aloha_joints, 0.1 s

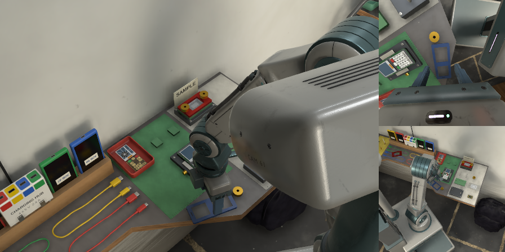R joints -12 14 28 137 -12 31 -51, 317 204 45, 0 0 -100, -98 -20 0, 63. Torso joints 460. Base. Camera -243 313 952, 65 -8 -75, -16 -99 -4
[-0.210, 0.243, 0.497, 2.395, -0.213, 0.541, -0.893, 0.57, 0.460, 0.000, 0.000, 0.000]

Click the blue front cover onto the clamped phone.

[-0.223, 0.269, 0.485, 2.407, -0.241, 0.506, -0.883, 0.57, 0.460, 0.000, 0.000, 0.000]
